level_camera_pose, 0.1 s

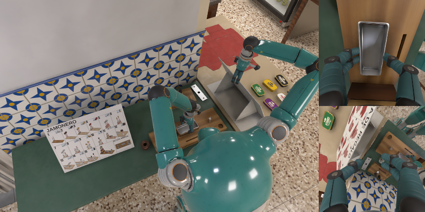R 420 989 880, -1 100 0, -50 -1 -87, 44, tips 0 -31 146, 12 30 147, -12 30 147. L 157 1276 732, 1 100 2, 42 1 -91, 50, tips 0 33 145, 12 -34 146, -12 -34 146. Base. Camera 1336, -1 82 57, 100 1 0
R605747470499600500450499413044t500500500i500500500m500500500 L539819433501600502542501409050t500500500i500500500m500500500 B500500500

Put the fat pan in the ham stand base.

Rt500499500 L540819432502600502543501409035t500478494i500518496m500518496
